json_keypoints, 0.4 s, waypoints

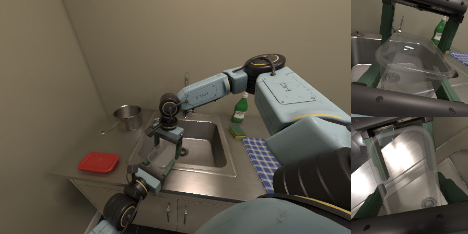R 377 -228 287, -6 14 -99, 93 37 0, 90. L 367 -203 265, 38 -93 -6, -93 -38 0, 77. Camera 91 -54 682, 66 -51 -56, -61 -79 0
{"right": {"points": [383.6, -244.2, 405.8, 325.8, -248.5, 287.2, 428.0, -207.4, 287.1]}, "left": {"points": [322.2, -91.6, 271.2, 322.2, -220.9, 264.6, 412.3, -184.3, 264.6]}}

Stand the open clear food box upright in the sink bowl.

{"right": {"points": [383.3, -244.2, 405.9, 328.3, -247.3, 287.2, 424.9, -208.5, 287.1]}, "left": {"points": [321.1, -92.0, 271.2, 307.1, -227.6, 264.6, 427.1, -177.7, 264.6]}}
